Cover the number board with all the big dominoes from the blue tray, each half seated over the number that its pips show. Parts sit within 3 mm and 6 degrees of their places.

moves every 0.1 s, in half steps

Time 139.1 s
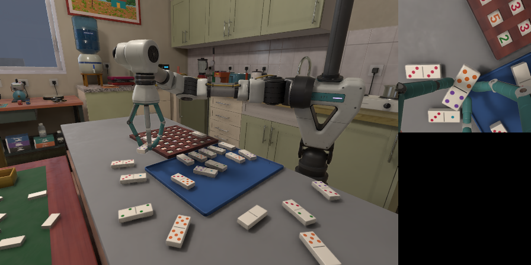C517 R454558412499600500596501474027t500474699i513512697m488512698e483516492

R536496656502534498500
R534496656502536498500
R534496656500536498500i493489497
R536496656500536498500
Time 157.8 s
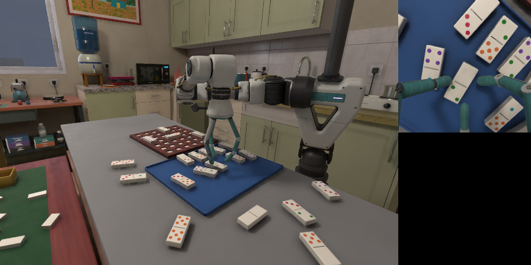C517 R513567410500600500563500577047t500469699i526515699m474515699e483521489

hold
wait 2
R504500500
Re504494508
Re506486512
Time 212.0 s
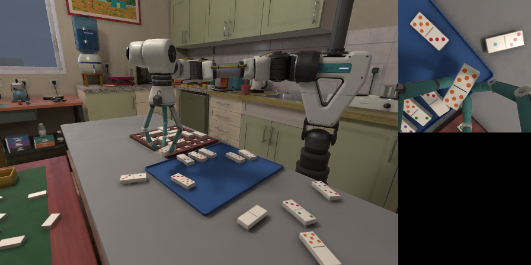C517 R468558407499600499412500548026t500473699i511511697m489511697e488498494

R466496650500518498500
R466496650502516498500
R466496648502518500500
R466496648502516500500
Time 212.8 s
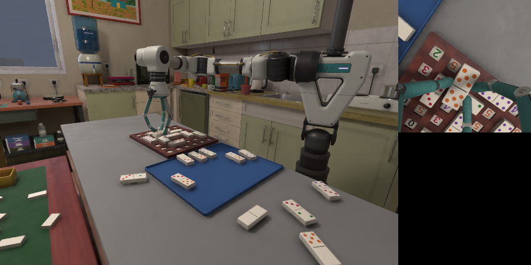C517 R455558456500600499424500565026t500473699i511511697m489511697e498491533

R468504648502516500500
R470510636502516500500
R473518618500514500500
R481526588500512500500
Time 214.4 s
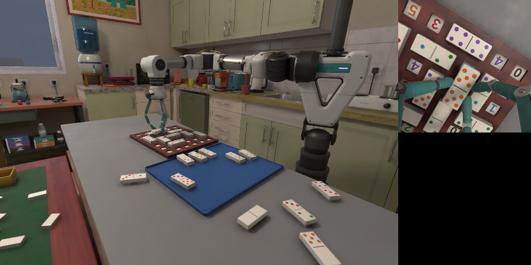C517 R448565483500600500431500572026t500473699i511511697m489511697e509484549

R502496498
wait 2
R504510498
R504522498
R504530498
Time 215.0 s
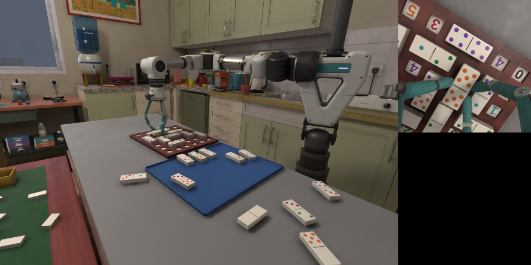C517 R448567482500600500431500572026t500473699i511511697m489511697e509485549

R504526498
R504520500
R504514500
hold
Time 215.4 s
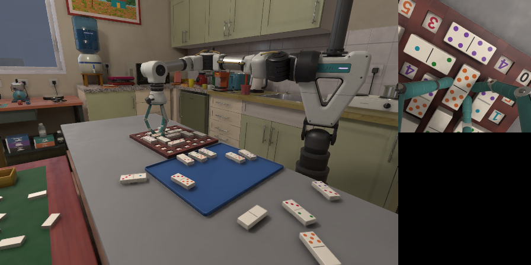C517 R448570482500600500431500572026t500473699i511511697m489511697e508485548

hold
hold
Rt500511497i494492497m505493497
R502498500t500504499i498497499m502498499
Rt500499500i501500500m499500500
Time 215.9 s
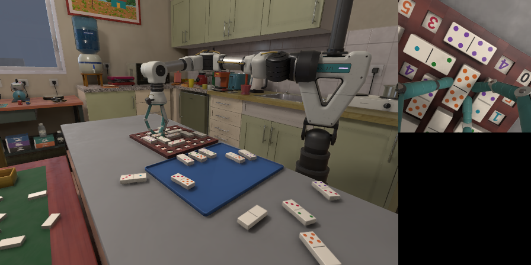C517 R448571482500600500431500572027t500473699i512512698m489512697e508485548

R502496500t500499500i501500500m499500500
R504490500t500498500i502501500m498500500
R504482500t500498500i502501500m498501500e500510502
R504468498500496502500t500495500i507503500m492503500e500510502
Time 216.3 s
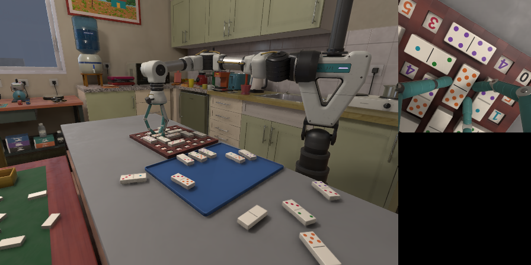C517 R448570482500600500431500572032t500470699i514513698m487513697e508485548

R506458494500490500500i510503501m490503501e500506500
R516452484500480500500t500498500i510502501m490502501
R528452470500468500500t500502500i507500501m493500501
R539456454500458500500t500503500i504500501m496500501
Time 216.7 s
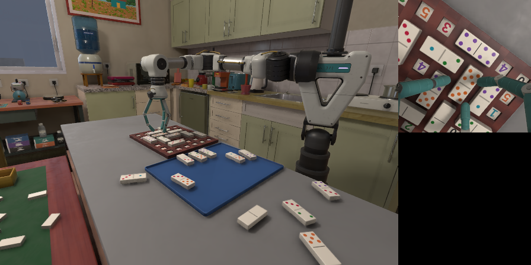C517 R451563479500600500423500564047t500468699i525515699m475515698e509485549

R549464443500452500500i502500501m498500501
R555474433500450500500
R557482429500448500500
R559488429500448500500
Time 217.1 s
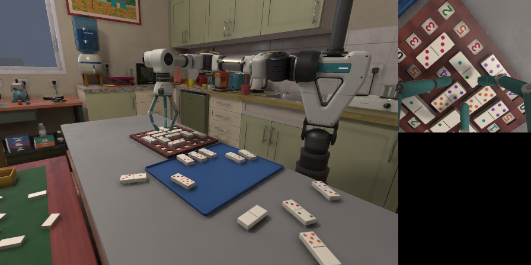C517 R459559469500600500409500541048t500470699i526516700m474515699e507486546

R559490429500448500500
R559494429500448500500
R559496429500446500500
R559496429500446498500
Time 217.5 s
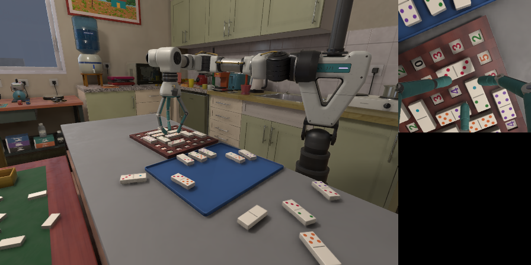C517 R466559460499600500401499517048t500470699i526516700m474515699e503488541

R559498429500448498500
R559498429500448500500
R559498429500448500500
R561498429500448500500
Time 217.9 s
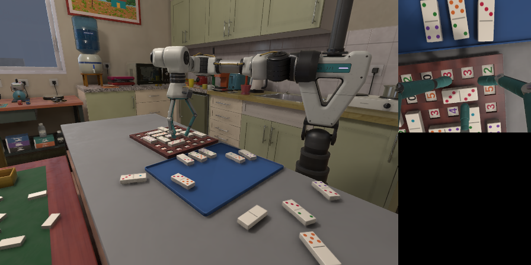C517 R476559447500600500401500485048t500470699i526516700m474515699e499491535

R559498429500448500500
R559502429498448500500
R559506429498446500500e477516446
R559512429500446500500e477516444
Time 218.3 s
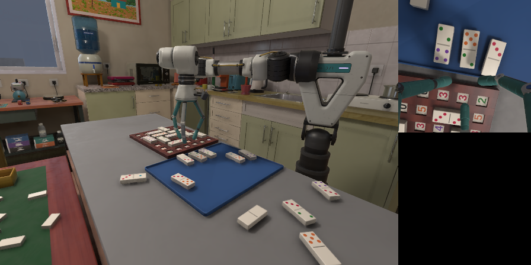C517 R485559436500600500410500457048t500470699i526516700m474515699e495494526

R557518431500448500500e479514440
R551526439500452500500
R541532451500458498500
R530534470500466500500
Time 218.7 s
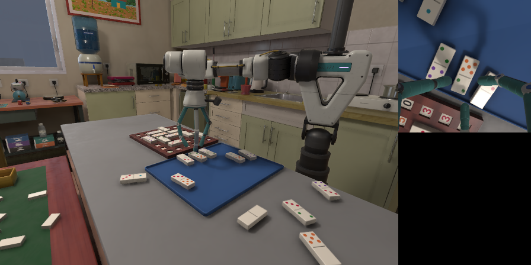C517 R492563428500600500422500438048t500470699i526516700m474515699e492496517

R518530482500474500500
R510520492
hold
hold
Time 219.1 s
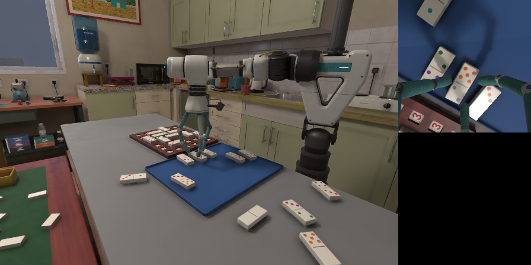C517 R494567425500600500429500429048t500470699i526516700m474515699e492498514

hold
hold
R502508500500498500500
R502516498
R502522498
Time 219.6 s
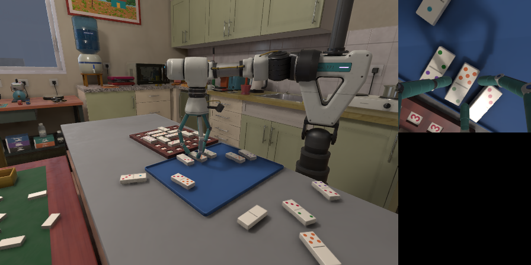C517 R494569425500600500430500429048t500470699i526516700m474515699e492498514

R502520498500498500500
hold
hold
hold
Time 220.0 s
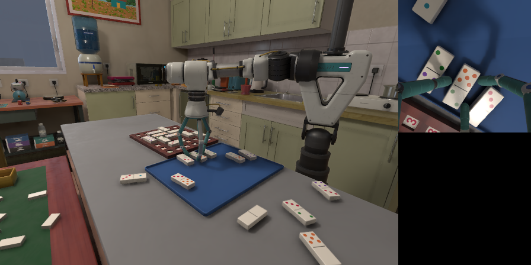C517 R494571425500600500430500428048t500470699i526516700m474515699e492499514

hold
R504500500t500502500i498498500m502499500
Rt500504500i496497500m504497500
Rt500504500i496497500
R502500500t500504500i496497500m504498500
Rt500499500i499500500m504498500
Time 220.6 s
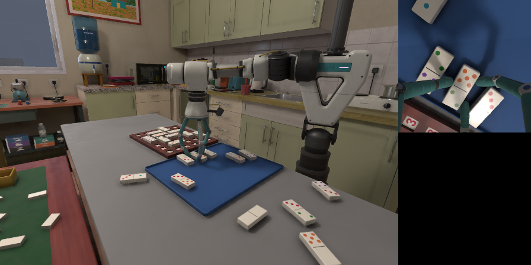C517 R494572425500600500430500428040t500473699i523513700m477514699e492499514

Rt500499500m504497500
Rm504497500
Ri499499500m500499500
R504492502t500507499i493495498m505496498
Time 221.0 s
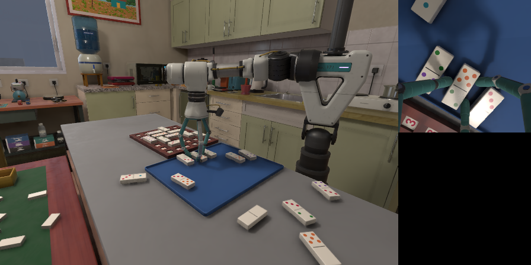C517 R494572425500600500430500428039t500471700i522513700m481512700e492499514

R504486502t500512497i486491496m511493496
R502472500t500515496i483489494m516490494
R502460500498504500500
R502454504500516500500t500516496i489489496m511489496
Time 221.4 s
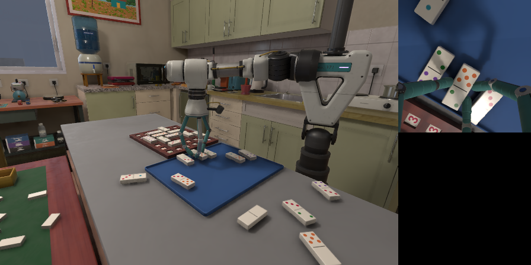C517 R494569425500600500430500428027t500473699i513511697m488511697e492499514

R502456510500528500500t500515496i493490497m507489497
R500460522500540500500i493489497m506488497
R498464530500546500500
R498468538500550500500i494488497m506488497
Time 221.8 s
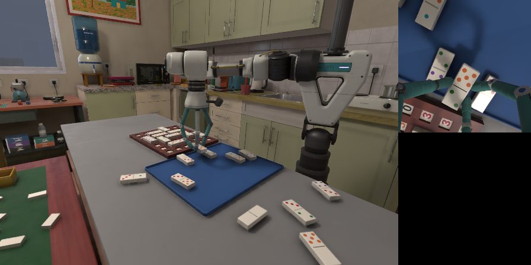C517 R494563428500600500419500442026t500473699i512511698m488511698e492497517

R499474544500552500500i490491496m510490496
R497480548500554500500
R497484550500554500500
R497488550500554500500
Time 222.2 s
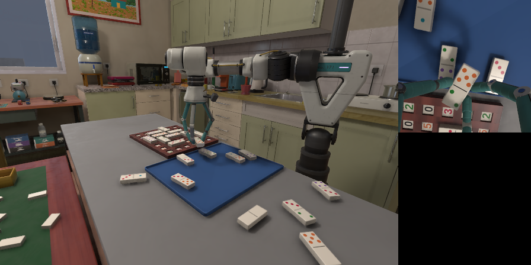C517 R493560434500600499407500464026t500473699i511511698m489511698e494494524

R497490550502554500500
R497492548502552500500
R497492548500552500500
R497492550500552500500i493490496
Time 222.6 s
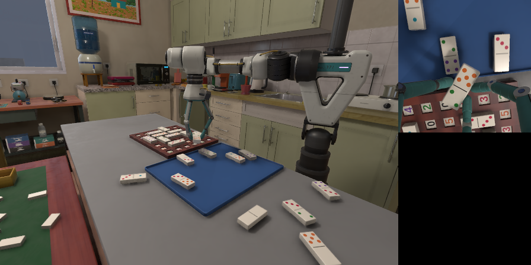C517 R492559441500600500400500492025t500473699i511511697m489511698e497492531

R497492550500554500500
R497494550500554500500
R497496550500554500500e527486548
R497498550500552500500e531488548
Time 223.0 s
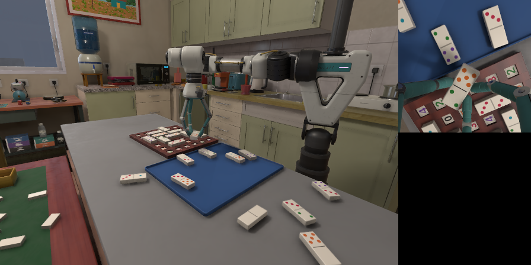C517 R490558450500600499403500525025t500473699i511511697m489511697e502488539

R497496550500552500500
R497496550502552500500i494490497m508489496
R497496550502554500500
R497498552500554500500
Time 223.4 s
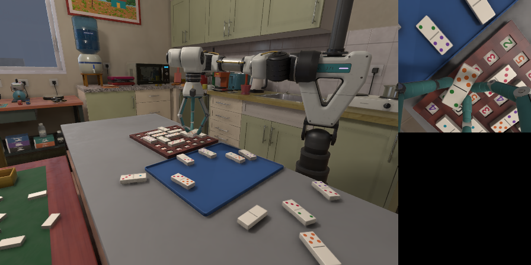C517 R489558458500600500414500551025t500473699i511511697m489511697e506486545

R497498550500554502500
R497496550500554502500
R499496550500552500500
R497496550500552500500i494489497m508488496e536488540
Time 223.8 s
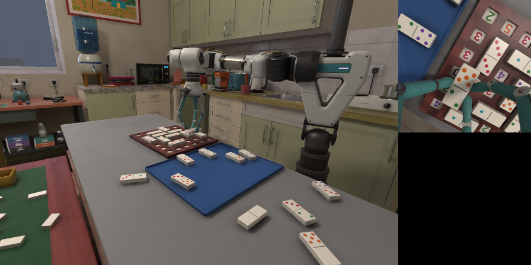C517 R488558465500600500430500571025t500473699i511511697m489511697e512483552

R497498550500552500500
R497496550500554500500
R497498550500554500500
R497496550500554500500
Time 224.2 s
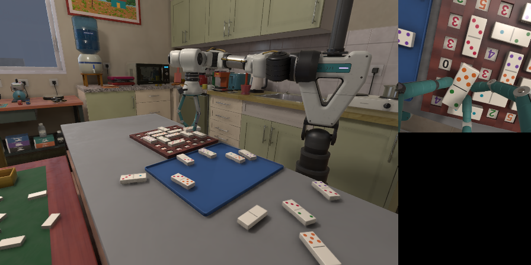C517 R487558473500600500456500590025t500473699i511510698m490511697e517481558

R497496550500552500500m507488496
R497498550502552500500
R497498552502554500500e536490530
R497498550500554500500
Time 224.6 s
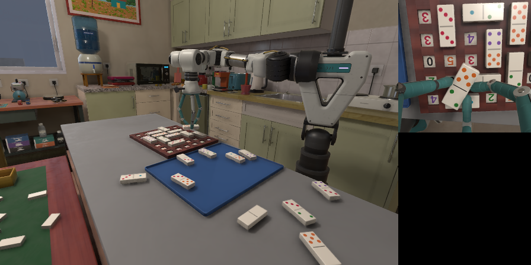C517 R486558481500600500483500599025t500473699i511510698m490510697e523478562

R497498550500554502500
R497498550500552502500i494489496m506487496
R497500550500552500500
R497502550500552500500
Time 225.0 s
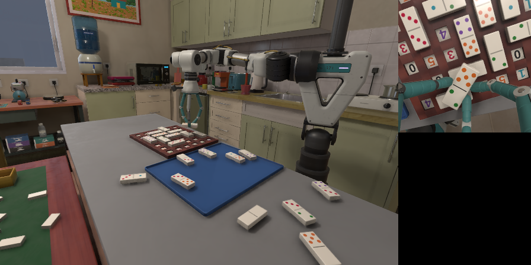C517 R485559489500600500512500599025t500472699i511510697m489510697e529476567

R495502550500554500500
R497504550500554500500e532494520
R497506550500554500500
R497510548500552500500
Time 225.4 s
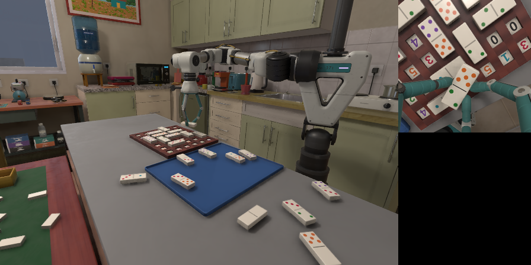C517 R484560497500600500541500591025t500472699i511510697m489510697e534475570

R497512546500552502500
R498516540502548502500
R498518534502544500500i496489497
R500518522500534500500
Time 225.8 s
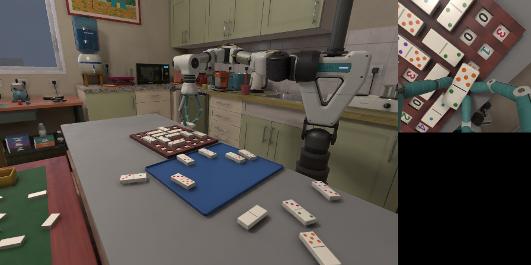C517 R483562504500600501563500577025t500472699i511510697m489510697e538473572

R500516514500526500500
R502510506500516500500
hold
hold
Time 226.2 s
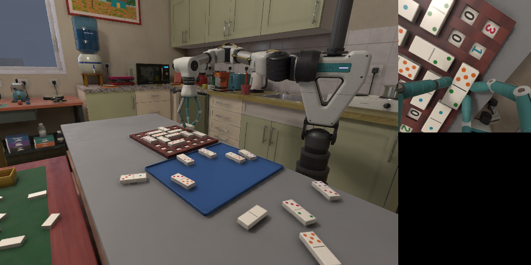C517 R483565505500600500572500570025t500472699i511509697m489510697e539472572

hold
hold
R502508496500502502500e496512500
R504518494
R504526494500504500500
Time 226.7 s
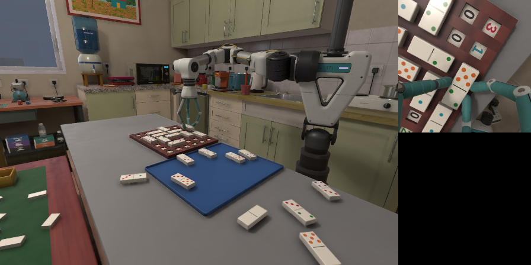C517 R483567505500600501573500569025t500472699i511509697m489510697e539473572

R502526496500502500500
R502520498
R502514498i496490498m505487496
R502508500
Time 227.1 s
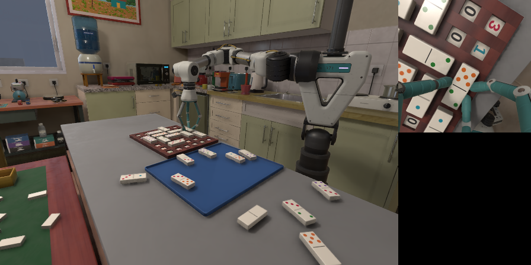C517 R483570505500600501573500568025t500472699i511510697m489510697e537474572

hold
hold
hold
R502498500t500508498i498495499m503493498
R502496500t500501500i500500501m501500500
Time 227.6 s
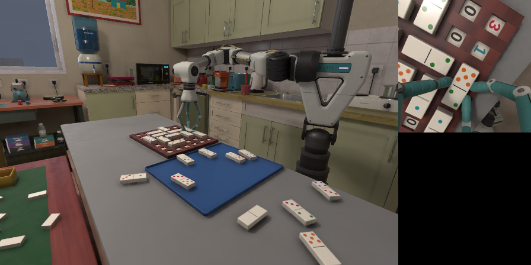C517 R483571505500600500573500568025t500472699i511510698m489510697e537474572

Rt500499500i501500500m499500500
Rt500499500i502501500m498501500
R502490500t500498500m498500500
R504480498t500498500i503501500m497501500
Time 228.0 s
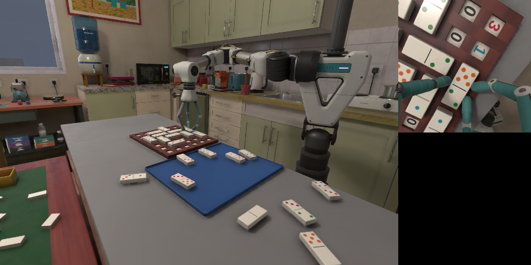C517 R483570505500600501573500568030t500469699i513511698m487511698e538474572

R506464496500502500500t500495500i510504501m489504501
R514450488t500496500i511504501m488504501
R532444466500506500500t500499500i510503501m490503501e500498500
R553444439500508500500t500503500m495501501e490502496
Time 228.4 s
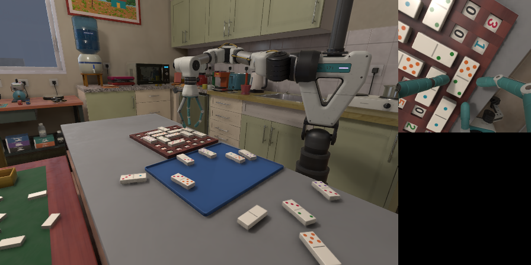C517 R485564503500600500574500567047t500465699i523515699m476515699e538473572

R577456413500510500500t500504500e474504486
R591468395500512500500t500503500e458506477
R601482387500512500500e442512467
R603490383500512500500e427518457
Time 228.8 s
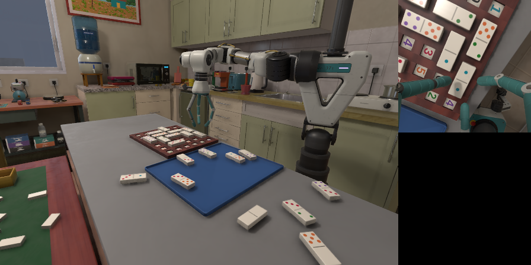C517 R499558486499600501578500562047t500469699i525515699m474515699e533474569

R605496383500512500500e413528443
R605498383500512498500
R607498381498514498500
R607498381498514498500
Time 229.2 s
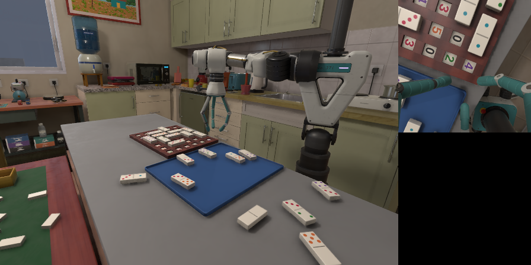C517 R515558468500600501582500557047t500469699i525515699m474515699e518479558

R607498381498514500500
R607500381500514500500
R607504383500514500500
R605510385500512498500
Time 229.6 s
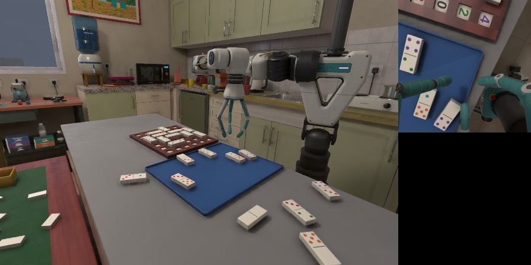C517 R531559450499600501586500551047t500469699i525515699m474515699e499491534

R595520395498512500500e436574325
R583530409498510500500e458560348
R561540435498508500500
R540542460500506500500
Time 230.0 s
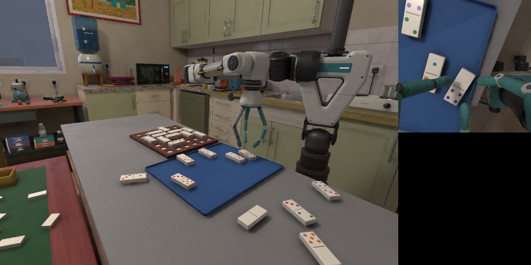C517 R542563437499600500589500546047t500469699i525515699m474515699e490502506

R522532482
hold
hold
hold
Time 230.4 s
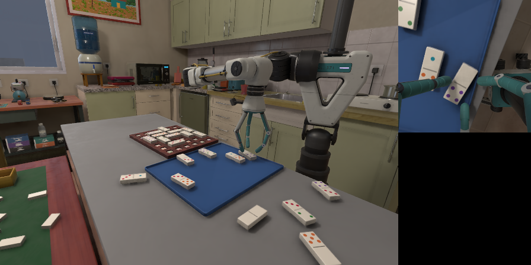C517 R545567435500600500589500545047t500469699i525515699m474515699e490505502

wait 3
R502508498
R502516496
R502522496
R502520498
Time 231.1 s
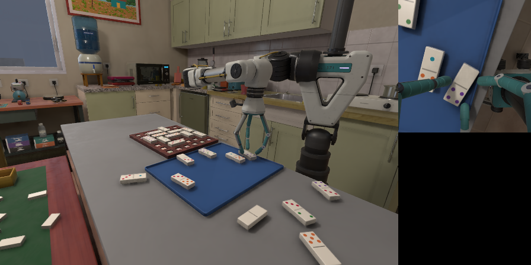C517 R545569434500600500589500545047t500469699i525515699m474515699e490506502

hold
R502506500
hold
hold
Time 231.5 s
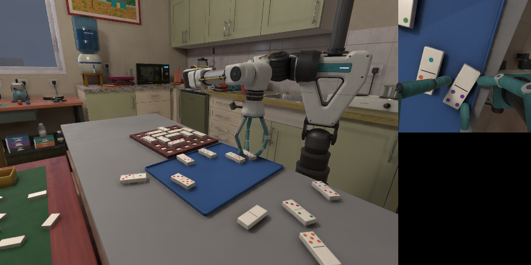C517 R545571434500600500589500545047t500469699i525515699m474515699e490506502

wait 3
Rt500505500i497498500m504497500
R502500500
Ri497498500
Rt500499500i497498500m500499500
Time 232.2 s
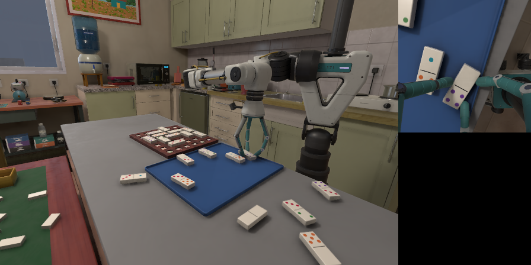C517 R545571434500600500589500545041t500473699i523514699m477513699e490506502

Rt500499500i497497500m499500500
Ri497497500
Ri496497500
Ri500499500m501500500
R504494500t500506498i494496498m507496498
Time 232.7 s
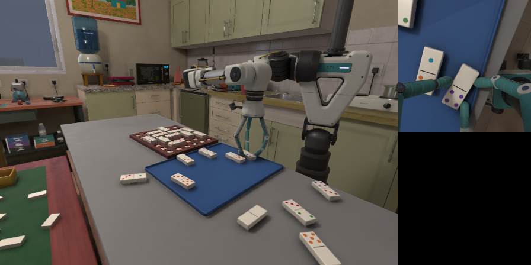C517 R545571434500600501589500545040t500471700i521512699m476514699e490506503

R504488500t500512497i488493496m514492496
R504470500t500515496i484490494m517490494
R498454502i486489495m512491496
R476440512500498500500t500516496i491489497m508490497
